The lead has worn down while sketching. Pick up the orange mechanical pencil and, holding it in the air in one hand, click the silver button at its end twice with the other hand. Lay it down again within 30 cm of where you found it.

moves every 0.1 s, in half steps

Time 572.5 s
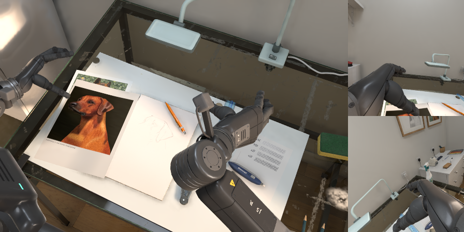C560 R533666355492554584599496512096t515488623i521606624m504606625r487607622l472604602e559682265 L428708405580556522496542409096t515512623i521394624m504394625r487393622l472396602e360758338

R498498499 L498498499
Le478494504
Le446480511
Le422468516
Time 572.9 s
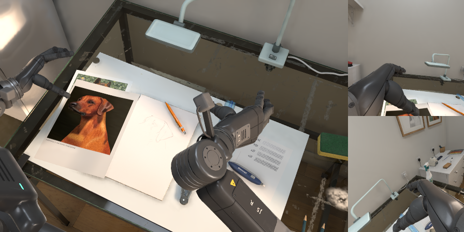C560 R533666355491554584599496512096t515488623i521606624m504606625r487607622l472604602e559682265 L428708405580556522496542409096t515512623i521394624m504394625r487393622l472396602e355757339

Le417462517
Le420456517
Le424452517
Le429448518
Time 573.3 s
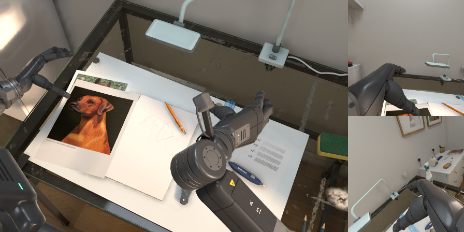C560 R533666355491554584599496512096t515488623i521606624m504606625r487607622l472604602e559682265 L427709405580556522496542409096t515512623i521394624m504394625r487393622l472396602e339748343

Le434444517
Le442446516
hold
R498498499
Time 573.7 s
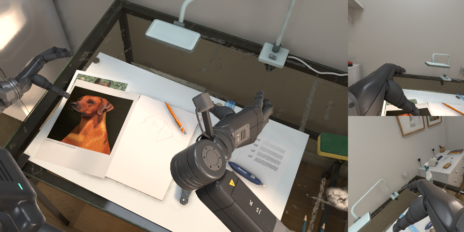C560 R533666355491554584599496512096t515488623i521606624m504606625r487607622l472604602e559682265 L427709405580556522496542409096t515512623i521394624m504394625r487393622l472396602e329738346

hold
Le496496502
hold
hold
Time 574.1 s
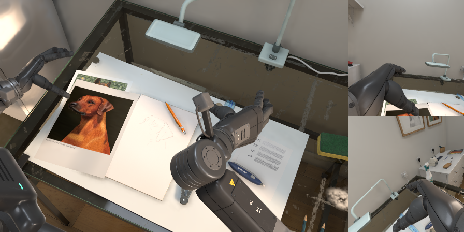C560 R533666355491554584599496512096t515488623i521606624m504606625r487607622l472604602e559682265 L427709405580556522496542409096t515512623i521394624m504394625r487393622l472396602e328738346

Rt507504501i500503499m500501500
Rt537527501i501509496m500509499r500504499
Rt558557487i503525486m500522495r499513495l497504497
Rt549581466i505530479m500538483r497528485l494509493
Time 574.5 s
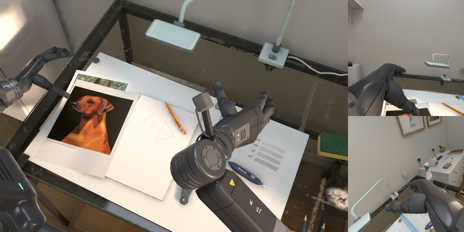C560 R533665355491554584599496512081t566527618i523622616m504623622r487616618l470606602e559682265 L427708405580556522496542409096t515512623i521394624m504394625r487393622l472396602e328738346

Rt509586453i504527478m500535479r496530480l490516486
Rt485560464r496521484l491516485
Ri501505495l495508492
Rt490509494i499500500m501500500r499502498l498502497
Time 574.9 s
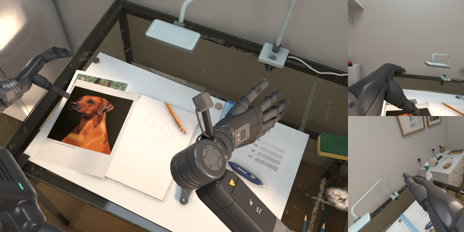C560 R533665355491554584599496512030t561600576i526639603m504652604r482642600l462619590e559682265 L427708405580556522496542409096t515512623i521394624m504394625r487393622l472396602e328738346

Rt496494505i493477517m500474518r500489509l499499501
Rt492479512i490443525m500427519r502450521l502477513
Rt483465512i494422518m501401483r506410498l510438506
Rt471457501i498440504m502425453r507416459l515425477
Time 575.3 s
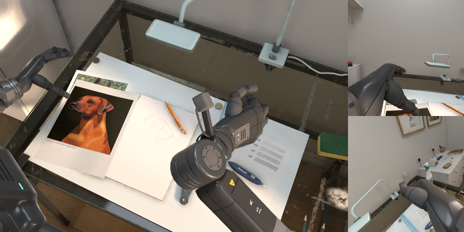C560 R533666355491554584599496512000t546575588i516569629m505558609r487566613l469571604e559682265 L427708405580556522496542409096t515512623i521394624m504394625r487393622l472396602e328738346

Rt473465494i500472497m502468455r505453450l511450456
Rt480478493
Rt491492495i500498499m500499494l503499485
Rt494497496r500500495l501500495
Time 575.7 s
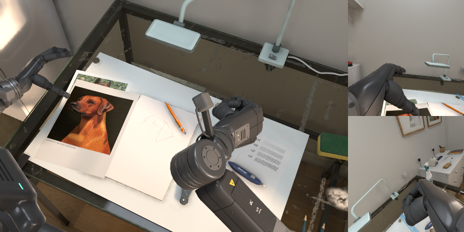C560 R533665355491554584599496512000t523545582i517549625m506544575r490540570l478538561e559682265 L427708405580556522496542409096t515512623i521394624m504394625r487393622l472396602e328738346

Rm500500499 Lm500502500
Rt499499498 Li498500500m500519499r500511501l500502501
Rt499500499 Li496500500m500544485r500542494l502524507
Ri500502501 Li495500500m502555462r502563467l506554496
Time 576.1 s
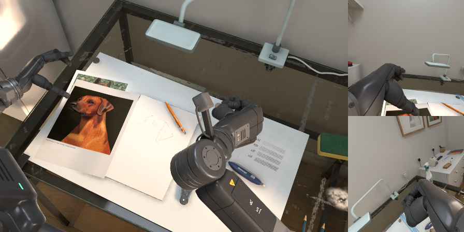C560 R533665355491554584599496512000t521543581i518546624m506544574r490540567l478538559e559682265 L427708405580556522496542409085t515512623i518395624m504429617r487424620l473412608e328738346

Ri500502501 Lm502540457r503550448l507560468
Li498500500m502517470l505537455
Ll501511465
Lm500501494l500500486
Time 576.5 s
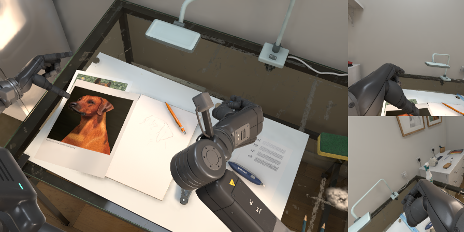C560 R533665355491554584599496512000t521544581i518548625m506544574r490540567l478538559e559682265 L427708405580556522496542409072t515512623i515395624m506457579r490461571l479462566e328738346

Li500501500m500500495r500499495l500499494
L514504498500506503500t500494501i500506501
L539514496499514509500t500489501i500511501
L571524493495522514500t500488501i500514498
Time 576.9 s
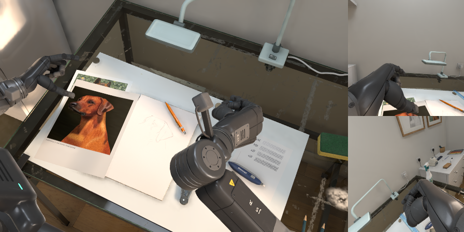C560 R533665355492554584599496512000t521544581i518548625m506544574r490540567l478538559e559682265 L433711404579559517488541410059t515504624i515404625m506457574r490460566l479461560e330737348

L593532490495528518500t500489499i500514492
L603534489495530518500t500489493i500514485
L608534488495532518500t500487485i500511486
L608532488495532518500t500490484i501510491
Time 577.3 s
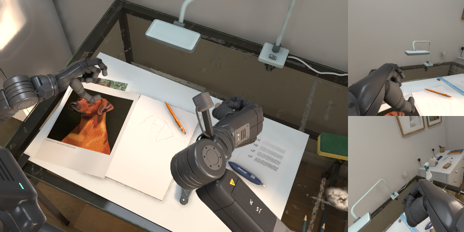C560 R533666355492554584599496512000t521544581i518548625m506544574r490540567l478538559e559682265 L454719401572569498464534413033t516487614i516423609m506457574r490460566l479461560e344736360

L610532487493530520500t501491489i502510497
L608532488493530520500t501489495i501509499
L611532488495532518500t501490499
L608534488496532519500t501493500i500501500
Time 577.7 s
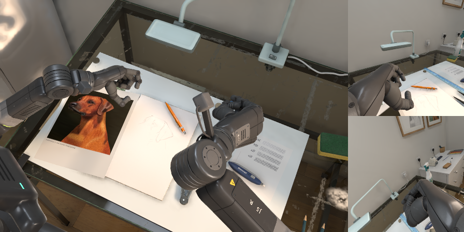C560 R533666355492554584599496512000t521544581i518548625m506544574r490540567l478538559e559682265 L476726399559578480442524422016t517476607i517433608m506457574r490460566l479461560e363733370

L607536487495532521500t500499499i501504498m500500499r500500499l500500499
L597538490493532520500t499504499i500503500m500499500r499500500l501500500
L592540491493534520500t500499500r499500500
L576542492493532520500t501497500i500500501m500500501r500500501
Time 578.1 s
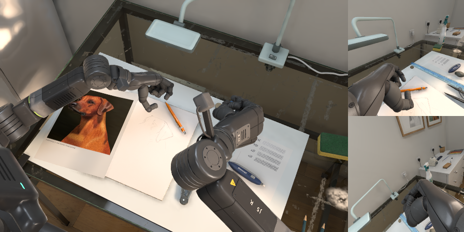C560 R533666355492554584599496512000t521544581i518548625m506544574r490540567l478538559e559682265 L495735396540584464422511438015t517475606i517435608m506456574r490460566l479461560e384727374

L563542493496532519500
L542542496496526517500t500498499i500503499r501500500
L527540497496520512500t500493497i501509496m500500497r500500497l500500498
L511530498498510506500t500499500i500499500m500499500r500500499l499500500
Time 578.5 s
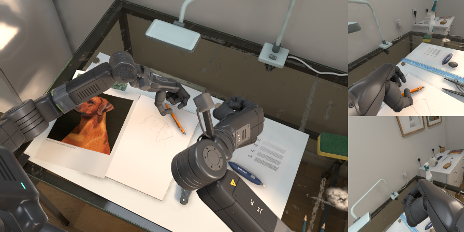C560 R533666355491554584599496512000t521544581i518548625m506544574r490540567l478538559e559682265 L503744395524586456412500452006t517469605i518440606m506457573r490460565l479461559e400721374

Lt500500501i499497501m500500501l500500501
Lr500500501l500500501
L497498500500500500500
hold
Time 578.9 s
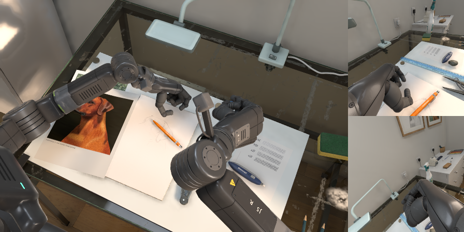C560 R533665355491554584599496512000t521544581i518548625m506544574r490540567l478538559e559682265 L503745395524586456412500453010t517471606i518435607m506457574r490460566l478461560e401721374

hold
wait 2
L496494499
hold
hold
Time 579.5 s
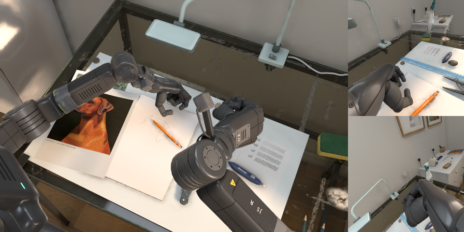C560 R533666355491554584599496512000t521544581i518548625m506544574r490540567l478538559e559682265 L503744395524586456412500453010t517471606i518435607m506457574r490460566l478461560e401721374

hold
L488496482500492500500
L479496463500482500500
L471498448501472498500
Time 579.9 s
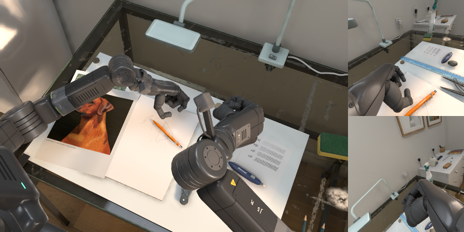C560 R533666355491554584599496512000t521544581i518548625m506544574r490540567l478538559e559682265 L502744392526587457415500448010t517471606i518435607m506457574r490460566l478461560e397724374

L470498442501468498500
L474502447500472500500
L480506462499480502500
L489506478
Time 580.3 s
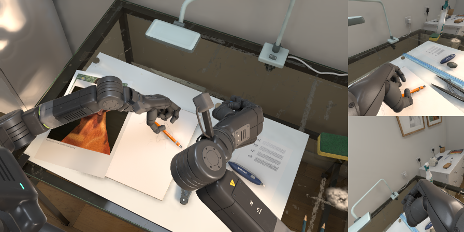C560 R533665355491554584599496513000t521544581i518548625m506544574r490540567l478538559e559682265 L497745382534587464426500432010t517471606i518435607m506457574r490460566l478461560e389731371

L494502491498496499500
hold
L497498500500500500500
Le499492504
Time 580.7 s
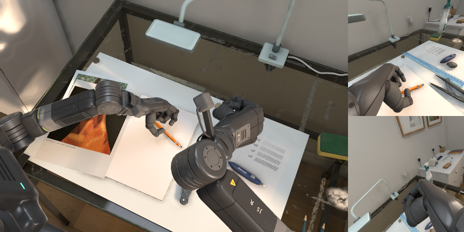C560 R533666355491554584599496512000t521544581i518548625m506544574r490540567l478538559e559682265 L497746381535586464428500431010t517471606i518435607m506457574r490460566l478461560e388732371

hold
hold
hold
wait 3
L498500499
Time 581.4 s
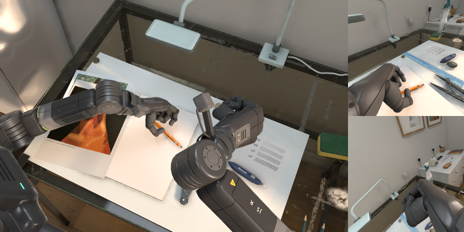C560 R533666355491554584599496512000t521544581i518548625m506544574r490540567l478538559e559682265 L497746381534587464428500431010t517471606i518435607m506457574r490460566l478461560e388731371

hold
hold
hold
L498514499
L498530499
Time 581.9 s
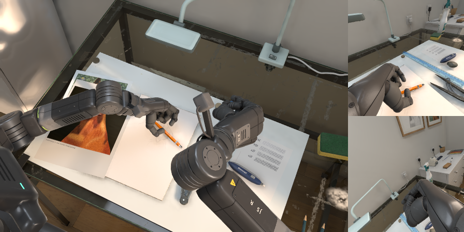C560 R533666355491554584599496512000t521544581i518548625m506544574r490540567l478538559e559682265 L497747381535587464428500431010t517471606i518435607m506457574r490460566l478461560e388731371

L498540499
L498532499
L498524499
L498516499
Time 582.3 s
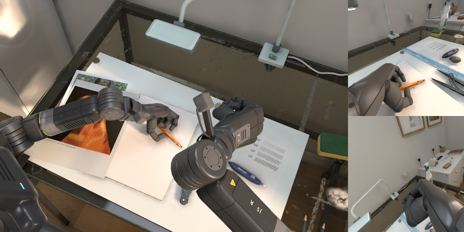C560 R533666355491554584599496512000t521544581i518548625m506544574r490540567l478538559e559682265 L497754381534587464427500431010t517471606i518435607m506457574r490460566l478461560e387734369

L498512499
L498510499
hold
hold
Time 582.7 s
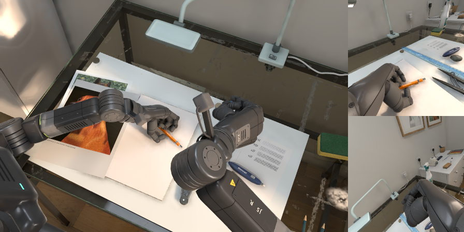C560 R533665355491554584599496512000t521544581i518548625m506544574r490540567l478538559e559682265 L497756381535587464427500431010t517471606i518435607m506457574r490460565l478461560e387735368

hold
R495512507500496500500 L496500499t500495500i500505500
R492528514502492501500 L496498499
R489544522503488502500
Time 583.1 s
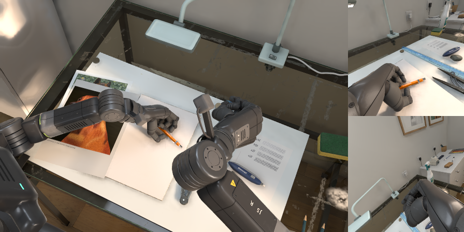C560 R532668357489554584599497515000t521544581i518548625m506544574r490540567l478538559e559684264 L497756381534587464427500431005t517468606i518438608m506457574r490460565l478461560e387735369

R492550526503486502500 L498498499i500505500
R493558527503486502500 Lt500499500
R492562529504484501500 Lt500498500i500505500
R494566530504484501500 Lt500497500i500505500
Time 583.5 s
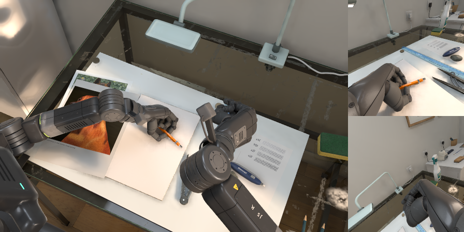C560 R531680362480551583597498525000t521544581i518548625m506544574r490540567l478538559e559689259 L497755381534587464428500431000t517465606i518443608m506457574r490460565l478461560e387735369

R494566530503484502500 L498496499t500497500i500505500
R496564529503486502500 L498490499t500501500i500501500
R494562530503486502500e498516489 L498480499t501496497i501505496m500500499r500500499l501500499
R494562530503484502500 L499462502t501492495i502509494m500500497r500500497l501500497
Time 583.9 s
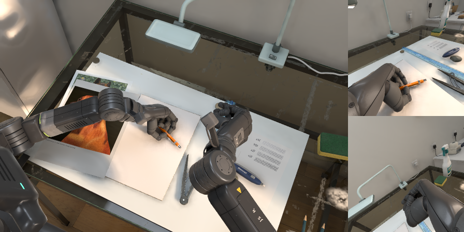C560 R530694369470549582594499535000t521544581i518548625m506544574r490540567l478538559e559694256 L497754381534587464428500431000t517465606i519445608m506457574r490460565l479461560e387734369

R491562530505484503500 L501446508498498499500t501494497i501505497
R488564531505484503500 L507432525495488494500i501505497m500500497r500500497l501500497
R484562533503482502500 L511428537491478489500m500500497r500500497l501500497
R481558533503482502500 L515432548489472485500m500500497
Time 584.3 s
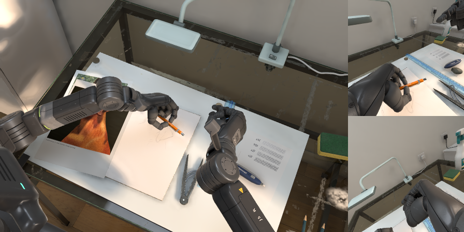C560 R528707375459546579589500546000t521544581i518548625m506544574r490540567l478538559e558699256 L499742386541584464433500426000t517465606i519446608m506457570r490460561l479461556e390730371

R477552533503482502500 L517438549489472485500m500500497r500500497l500500498
R472544529503484502500 L514448539490476486500e517482507
R473534525503486502500 L509460529492482490500m500500497r500499497l500499498
R475524519503490502500 L502478514
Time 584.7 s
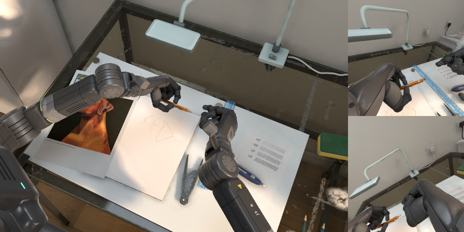C560 R522717382449543574583500556000t521544581i518548625m506544574r490540567l478538559e557705260 L503731394554577466447500415000t517465606i519445608m506457567r491460558l479461553e393727373

R478514514502492501500 Lm500500497l500499498
R485504507 L498496499
R493498503 Lm500499498r499499499l500499499
hold
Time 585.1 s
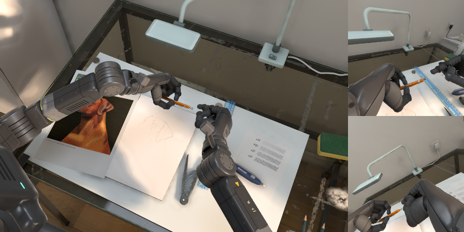C560 R520719384446543573581500559000t521544581i518548625m506544574r490540567l478538559e556707262 L503730395555577466447500415000t517465606i519445608m506456563r490459557l479459551e393727373

hold
Lm500499499r500498499l500499500
hold
R496496499
hold
hold
R497496498
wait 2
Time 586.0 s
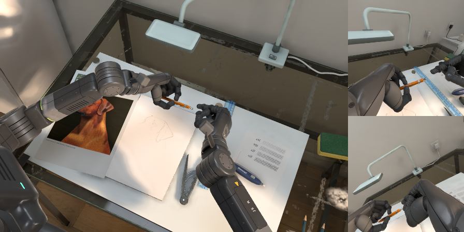C560 R519719384446543573581500559000t521544581i518548625m506544574r490540567l478538559e556706262 L503730395555577466447500415000t517465606i519445608m506455562r490457556l478458551e393727373

R496508499
R490518500
R487526501
R490522500e498508503
